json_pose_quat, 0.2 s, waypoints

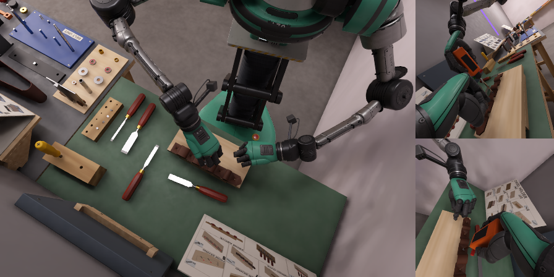R 468 -107 1014, 3 5 -100, 58 82 6, 36, tips 15 19 124, 23 69 126, 5 70 125, -12 68 121, -28 65 110. L 429 -9 928, 13 -48 -87, -22 84 -50, 0, tips 21 -44 81, 18 -46 124, 6 -44 74, -10 -40 66, -22 -39 60. Base. Camera 679 -84 1732, -33 -5 -94, -25 97 4
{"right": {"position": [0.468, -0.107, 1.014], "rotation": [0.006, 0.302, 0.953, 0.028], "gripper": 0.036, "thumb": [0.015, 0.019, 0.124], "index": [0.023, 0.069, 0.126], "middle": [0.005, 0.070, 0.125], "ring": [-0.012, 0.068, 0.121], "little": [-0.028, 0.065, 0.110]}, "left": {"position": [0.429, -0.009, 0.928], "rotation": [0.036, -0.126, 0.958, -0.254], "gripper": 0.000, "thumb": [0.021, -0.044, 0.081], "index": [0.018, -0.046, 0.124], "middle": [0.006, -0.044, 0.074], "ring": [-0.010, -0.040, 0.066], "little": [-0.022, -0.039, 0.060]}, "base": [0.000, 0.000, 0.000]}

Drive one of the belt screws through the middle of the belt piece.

{"right": {"position": [0.467, -0.108, 1.010], "rotation": [0.001, 0.304, 0.952, 0.026], "gripper": 0.021, "thumb": [0.021, 0.059, 0.110], "index": [0.020, 0.041, 0.115], "middle": [0.005, 0.054, 0.119], "ring": [-0.011, 0.064, 0.120], "little": [-0.027, 0.064, 0.110]}, "left": {"position": [0.430, -0.009, 0.928], "index": [0.017, -0.047, 0.125], "ring": [-0.009, -0.040, 0.066]}}
